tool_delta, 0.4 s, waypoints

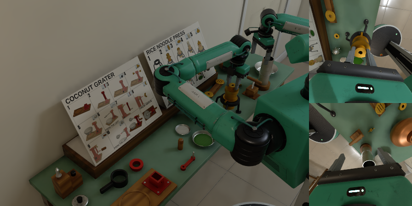R 531 888 1469, -1 100 0, -34 0 94, 104. L 360 910 1254, 0 100 0, 72 0 -69, 33. Base. Camera 1111, 0 63 78, 100 0 0

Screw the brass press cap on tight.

R500500500500500500500 L500502500500500505510 B500500500
